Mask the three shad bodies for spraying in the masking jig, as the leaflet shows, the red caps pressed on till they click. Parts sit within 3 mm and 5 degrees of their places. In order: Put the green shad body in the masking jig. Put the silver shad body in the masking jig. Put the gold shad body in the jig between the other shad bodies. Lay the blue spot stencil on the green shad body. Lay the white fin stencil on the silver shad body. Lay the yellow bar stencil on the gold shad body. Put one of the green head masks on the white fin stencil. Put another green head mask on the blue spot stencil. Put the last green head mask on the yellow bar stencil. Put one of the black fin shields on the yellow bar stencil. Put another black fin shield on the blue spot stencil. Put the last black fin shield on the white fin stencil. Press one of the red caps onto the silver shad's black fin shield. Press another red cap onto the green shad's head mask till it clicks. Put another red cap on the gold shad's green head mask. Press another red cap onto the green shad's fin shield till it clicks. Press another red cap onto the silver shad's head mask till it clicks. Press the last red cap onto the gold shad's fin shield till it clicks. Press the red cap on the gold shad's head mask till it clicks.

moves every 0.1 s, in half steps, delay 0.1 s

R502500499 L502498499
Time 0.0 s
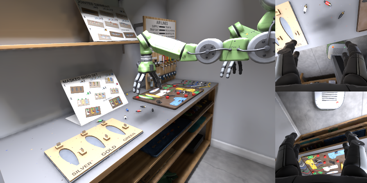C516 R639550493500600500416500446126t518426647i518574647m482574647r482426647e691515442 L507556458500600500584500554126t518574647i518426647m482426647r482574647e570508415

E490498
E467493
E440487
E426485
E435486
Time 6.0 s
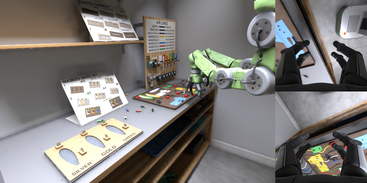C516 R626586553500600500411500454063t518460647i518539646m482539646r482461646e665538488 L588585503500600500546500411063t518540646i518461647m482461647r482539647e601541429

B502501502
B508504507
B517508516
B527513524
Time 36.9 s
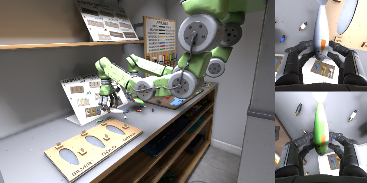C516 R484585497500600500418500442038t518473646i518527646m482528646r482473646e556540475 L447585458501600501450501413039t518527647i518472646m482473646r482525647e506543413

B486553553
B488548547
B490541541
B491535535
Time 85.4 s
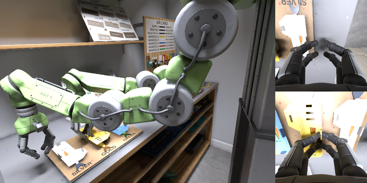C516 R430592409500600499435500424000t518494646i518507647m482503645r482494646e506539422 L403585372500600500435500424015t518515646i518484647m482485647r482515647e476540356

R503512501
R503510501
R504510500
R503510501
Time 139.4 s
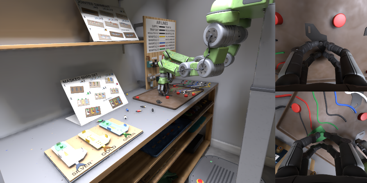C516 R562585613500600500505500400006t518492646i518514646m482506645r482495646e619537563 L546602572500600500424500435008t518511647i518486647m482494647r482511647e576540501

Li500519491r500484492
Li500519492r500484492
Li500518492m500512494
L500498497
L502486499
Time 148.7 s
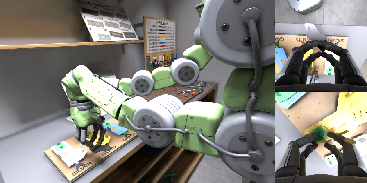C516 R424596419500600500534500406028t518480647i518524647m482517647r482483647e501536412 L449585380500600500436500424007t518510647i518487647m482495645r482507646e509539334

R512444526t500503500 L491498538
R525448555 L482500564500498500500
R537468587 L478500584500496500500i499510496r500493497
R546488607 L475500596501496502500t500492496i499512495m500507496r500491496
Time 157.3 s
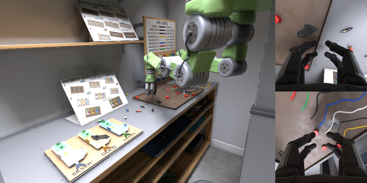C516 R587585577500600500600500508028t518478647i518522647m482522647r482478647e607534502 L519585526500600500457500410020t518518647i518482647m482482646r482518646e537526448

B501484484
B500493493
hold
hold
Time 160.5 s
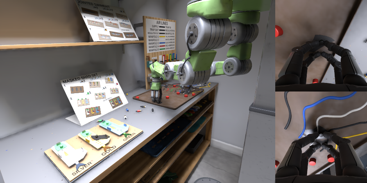C516 R597602580500600500600500503009t518487647i518513647m482507647r482492647e618543506 L526602532500600500452500412010t518514647i518487647m482492647r482507647e544533457

Rt500510496i500486494m500489494r500512494 Lt500493497i500510496m500508496r500492496
Rt500512495i500482492m500485492r500515492 Lt500489495i500516493m500514492r500487492
Rr500514493 Lt500488495i500517493m500515492r500485492
Lt500490496i500514494m500512494r500488494
R500496497t500506498i500491497m500494498r500506498 L501496496t500495499i500506498m500505498r500496498
R500486497t500505498i500492497m500495498r500504498 L501486496
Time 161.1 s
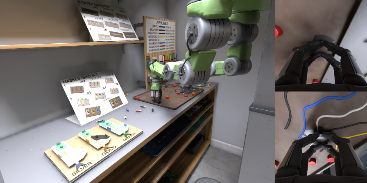C516 R597602580500600500600500503006t518489646i518511646m482506645r482495645e618543506 L526603532500600500452500412006t518512646i518490646m482494645r482505645e544534457

R499472496500502500500 L499470496500502500500r500495498
R491452492500510500500i500492497 L489450492500510500500t500495498
R481442485500524500500 L476440482500524500500
R461450471500550500500i500491497r500506498 L447448466500550500500i500508497
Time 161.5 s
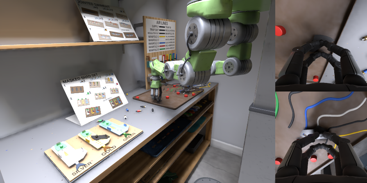C516 R597597580500600500600500500007t518489646i518512646m482506646r482494646e618541505 L526597531500600500450500413007t518512647i518489646m482494646r482506646e544532456

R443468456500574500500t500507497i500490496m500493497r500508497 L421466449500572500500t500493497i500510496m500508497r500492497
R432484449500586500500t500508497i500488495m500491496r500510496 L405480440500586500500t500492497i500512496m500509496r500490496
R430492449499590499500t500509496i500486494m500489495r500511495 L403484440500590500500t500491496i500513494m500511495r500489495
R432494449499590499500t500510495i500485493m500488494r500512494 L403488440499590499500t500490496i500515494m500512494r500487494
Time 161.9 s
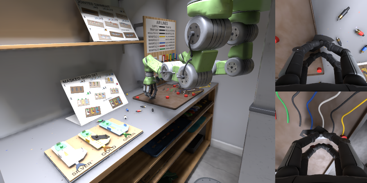C516 R586590572500600501590500456007t518489646i518512646m482506646r482494646e615541501 L511589523500600501417500445007t518512647i518489646m482494646r482506646e538533450

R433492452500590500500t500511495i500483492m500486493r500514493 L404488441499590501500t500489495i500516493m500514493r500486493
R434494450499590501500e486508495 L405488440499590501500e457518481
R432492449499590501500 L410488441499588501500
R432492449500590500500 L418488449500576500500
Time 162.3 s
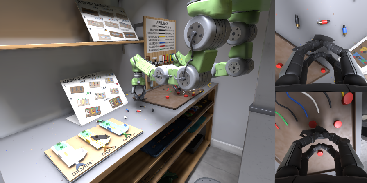C516 R572589563500600500545500410006t518489646i518511646m482506645r482494645e610544498 L491587511500600500400500506006t518512646i518490646m482494646r482505645e530536445

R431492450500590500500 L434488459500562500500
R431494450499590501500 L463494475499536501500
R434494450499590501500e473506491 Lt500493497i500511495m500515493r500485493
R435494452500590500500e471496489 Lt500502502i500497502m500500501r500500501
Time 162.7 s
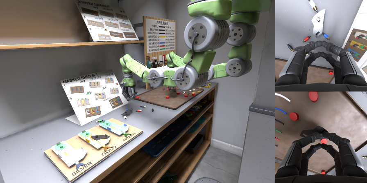C516 R558588552501600500482500402006t518489646i518511646m482506645r482495645e605547495 L477585503501600500412501548000t518507645i518496644m482494646r482505645e523537442

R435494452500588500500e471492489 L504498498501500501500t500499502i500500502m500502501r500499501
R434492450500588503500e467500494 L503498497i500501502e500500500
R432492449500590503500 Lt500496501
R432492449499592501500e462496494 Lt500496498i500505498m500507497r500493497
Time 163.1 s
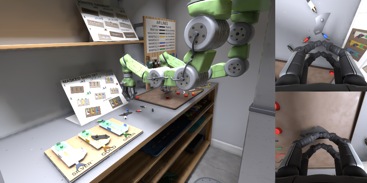C516 R544587542500600500427500432006t518489646i518511646m482506645r482495645e599546493 L477585503500600500413500549000t518508647i518494646m482493647r482507647e524537442

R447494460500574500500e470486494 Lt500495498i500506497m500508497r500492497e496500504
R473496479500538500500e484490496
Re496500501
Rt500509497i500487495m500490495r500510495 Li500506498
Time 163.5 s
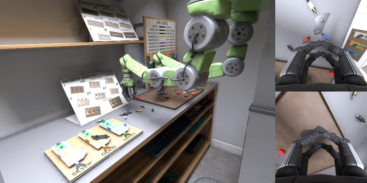C516 R533586535501600500403501475006t518489646i518511646m482506645r482495645e593545492 L477585502500600500413500549000t518507647i518494647m482494647r482506647e524538442

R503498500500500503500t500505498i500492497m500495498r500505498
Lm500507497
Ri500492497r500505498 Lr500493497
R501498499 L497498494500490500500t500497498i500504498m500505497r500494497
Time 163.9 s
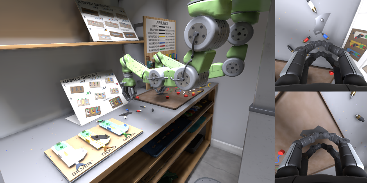C516 R533586535499600500403499475007t518489647i518511646m482506646r482494646e593546492 L477585502500600500413500549000t518507647i518494647m482494647r482506647e524538442

L488498483500462500500t500503499i500498499m500498498r500501498
L480500475500434500500t500512500i500488500m500488500r500512500
L474500469500420500500t500516500i500483500m500483500r500517500
L474500469500418500500
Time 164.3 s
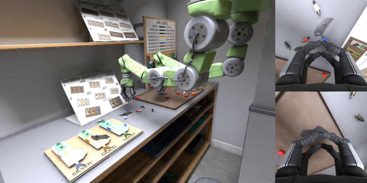C516 R533586535499600500403499475007t518489647i518511646m482506646r482494646e593546492 L475585500500600500403500526002t518510646i518492646m482492646r482508646e523537441

L472500468500418500500
L474504469500420500500t500502500
L474508469500420500500m500499500
L477516472500424500500t500499500r500499500
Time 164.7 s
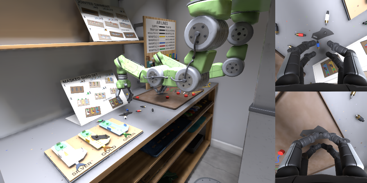C516 R533586535499600500403499475007t518489647i518511646m482506646r482494646e593546492 L469586494500600500405500468030t518523647i518478647m482477647r482523647e521535437

L483530478500442500500m500501500r500499500
L490538485500464500500
L496524493500484500500
L500506497
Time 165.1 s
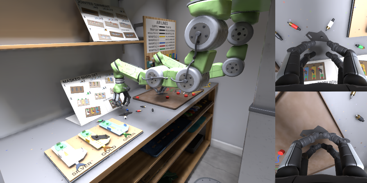C516 R533586535499600500403499475007t518489647i518511646m482506646r482494646e593546492 L465592489501600500427500432029t518523647i518477647m482477647r482522647e520535435

hold
hold
hold
hold
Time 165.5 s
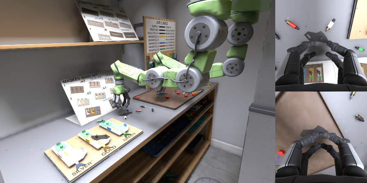C516 R533586535499600500403499475007t518489647i518511646m482506646r482494646e593546492 L465593489500600500428500430029t518522647i518477647m482478647r482522647e520536435

L503498500
L503498503
hold
hold
hold
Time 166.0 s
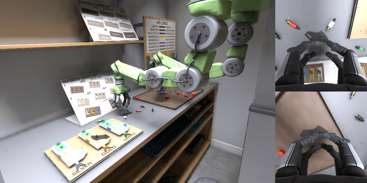C516 R533586535499600500403499475007t518489647i518511646m482506646r482494646e593546492 L465593490500600500428500430029t518522647i518477647m482478647r482522647e520536435

L501496499t500497500i500503500m500503500r500497500
Lt500496499i500505499m500506499r500494499
L501514499t500498500i500502500m500502500r500498500
L501536499t500497499i500504499m500504499r500496499
L501544499t500500501i500500501m500499500r500501500
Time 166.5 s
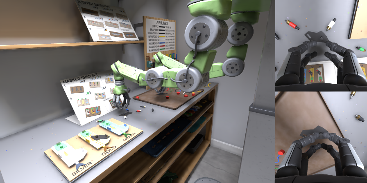C516 R533586535499600500403499475007t518489647i518511646m482506646r482494646e593546492 L465595489500600500428500430023t518519646i518480646m482481646r482518646e520536435

L501536499
L501528499
L501520499
L501510499
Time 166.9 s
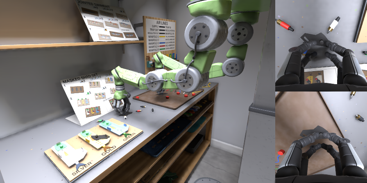C516 R533586535499600500403499475007t518489647i518511646m482506646r482494646e593546492 L465602489501600500428500430023t518519647i518480647m482481646r482519646e520539435

hold
hold
L503500497t500496499i500504499m500502500r500498500
Lt500494499i500506499m500504500r500496500
L503500500
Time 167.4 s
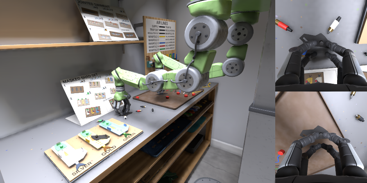C516 R533586535499600500403499475007t518489647i518511646m482506646r482494646e593546492 L465603489500600500428500430020t518518647i518482647m482481646r482519646e520540435

Lt500495500i500505500m500504500r500496500
Lt500496500i500504500m500504500r500496500
Lt500496500i500504500m500504500r500496500
Lt500501500i500499500m500504500r500496500
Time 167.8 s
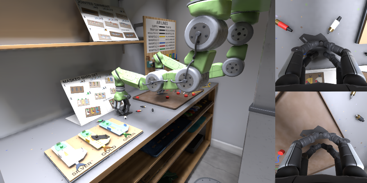C516 R533586535499600500403499475007t518489647i518511646m482506646r482494646e593546492 L465603490500600500428500430009t518512647i518487647m482486646r482514646e520540435

Li500499500m500504500r500496500
L501500499m500504500r500496500
Lm500505500r500496500
Lm500505500r500496500
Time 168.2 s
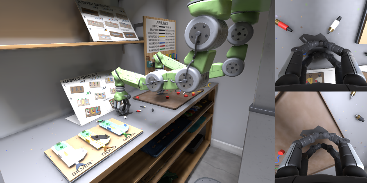C516 R533586535499600500403499475007t518489647i518511646m482506646r482494646e593546492 L465603490500600500428500430011t518513646i518486647m482490646r482509646e520540435

Lm500505500r500496500
Lt500497499i500504498m500503498r500497498
Lt500492497i500511496m500509495r500490495
Lt500488495i500517493m500515492r500485492
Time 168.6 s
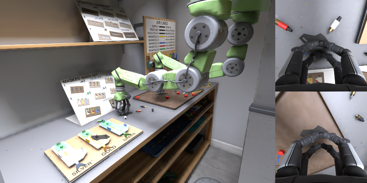C516 R533586535499600500403499475007t518489647i518511646m482506646r482494646e593546492 L465603489500600500428500430010t518512646i518487646m482494646r482507646e520540435

Li500517493r500485492
Lr500485493
Li500515494m500514493
Lr500486493
R497498494500502500500 L501496499
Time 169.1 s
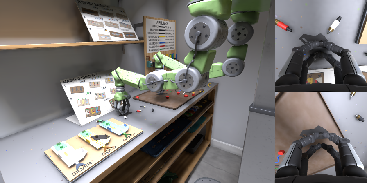C516 R533586535499600500403499475007t518489647i518511646m482506646r482494646e593546492 L465604489500600500428500430006t518511646i518489646m482495645r482506645e520540435

R477498478500514500500 L501488499
R452498457500528500500 L501476499
R429496438500538500500 L501458499
R418496427500544500500t500507497i500491497m500493497r500507497 L500442497500502500500
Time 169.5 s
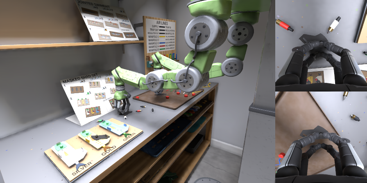C516 R528586531500600500401500485007t518489647i518511646m482506646r482494646e590546491 L465601489500600500428500430006t518511646i518489646m482495645r482506645e520539435

R415496424500548500500t500508497i500490496m500491496r500508496 L491430489500514500500
R418496427500548500500t500509496i500488495m500490495r500510495e464496491 L483428481500532500500e483478500
R427496435500542503500t500510495i500486494m500488494r500512494 L470448468500554500500
R442496447500532503500t500511495i500484493m500487493r500513493 L460474458499570499500
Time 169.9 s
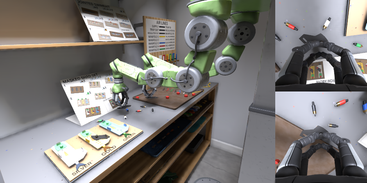C516 R510585516501600500402501518006t518489646i518512647m482506646r482494645e578545487 L462588488500600501421500438006t518511646i518489646m482495645r482506645e519535434

R467496468499518501500t500511495i500483492m500486493 L455490457499576499500
R490498487499508501500 L461496463499568501500
Rt500509496i500486494m500489495r500511495 L478498476499542501500
Rt500506498i500491497m500494498r500506498
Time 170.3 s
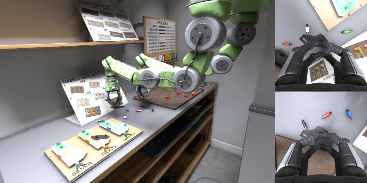C516 R502585508501600500405501533006t518490646i518511646m482505645r482495645e572543485 L453585479500600500401500484006t518511646i518489646m482495645r482506645e514535432

Rt500504498i500493497m500495498r500504498 L503496500500502500500t500491497i500512495m500512495r500488495
Rt500505498m500495498 Lt500495498i500507497m500507497r500493497
Ri500492497r500505498 Lt500496499i500505498m500505498r500495498
hold
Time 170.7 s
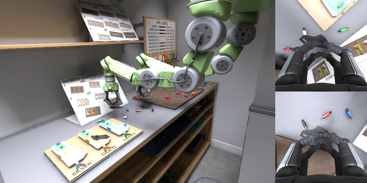C516 R502585508500600500406500533007t518489646i518512646m482506646r482494645e573543485 L453585479500600500400500491006t518511646i518489646m482494646r482506646e513535432

Li500506498
R504498501
R506498503
hold
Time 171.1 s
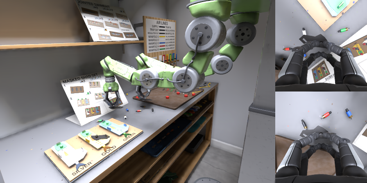C516 R502585509500600500406500533007t518489646i518512646m482506646r482494646e573543485 L452585478500600500400500491007t518511646i518488646m482494646r482506646e513535432

hold
hold
B499503504
B498513514
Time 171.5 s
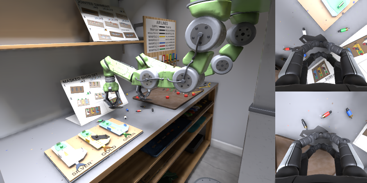C516 R502585509500600500406500533007t518489646i518512646m482506646r482494646e573543485 L452585478500600500400500491007t518511646i518488646m482494646r482506646e513535432

B495526528
B492539542
B489548552
B487553557
